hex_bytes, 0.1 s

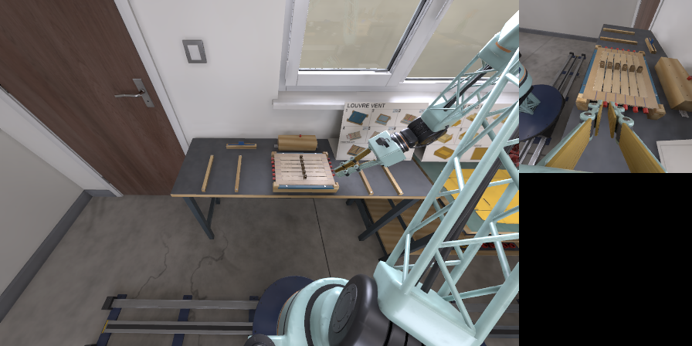R 392 640 542, -69 73 0, 1 0 100, 15. Base. Head 0 50. Camera 707, 0 77 64, 100 0 0

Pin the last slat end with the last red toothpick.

8618447C180F78E7EEDD4800800800800800
